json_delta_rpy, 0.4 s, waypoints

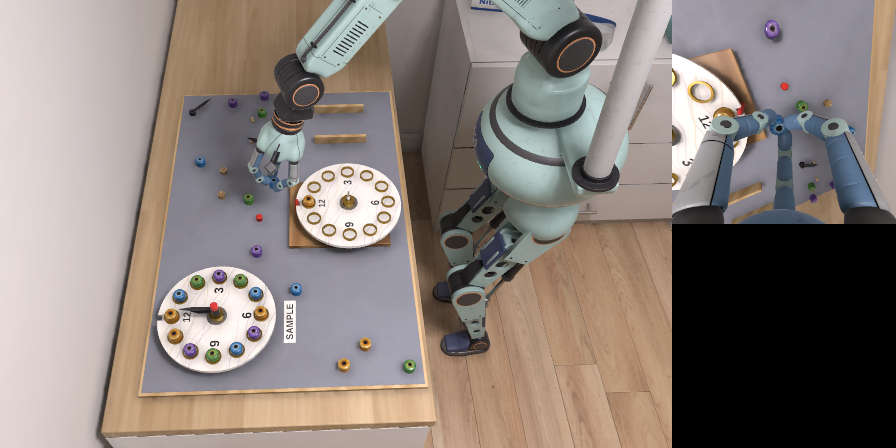R 562 169 111, 27 7 -96, 70 -70 14, 14, tips 0 -19 146, 8 4 142, -15 10 146. Base. Camera 469 1031 1126, -3 -59 -81, -100 4 0

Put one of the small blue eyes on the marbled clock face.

{"arm": {"position": {"x": -72.5, "y": -17.8, "z": -19.1}, "rotation": {"roll": -0.5, "pitch": 0.5, "yaw": -0.5}, "grip": 0.00, "thumb": {"thumb_x": 0.0, "thumb_y": 8.4, "thumb_z": -3.7}, "index": {"index_x": -0.5, "index_y": -0.1, "index_z": -0.5}, "middle": {"middle_x": 7.2, "middle_y": -10.4, "middle_z": -5.1}}, "base": {"forward": 0.1, "left": 0.0, "turn_left": 0.0}}
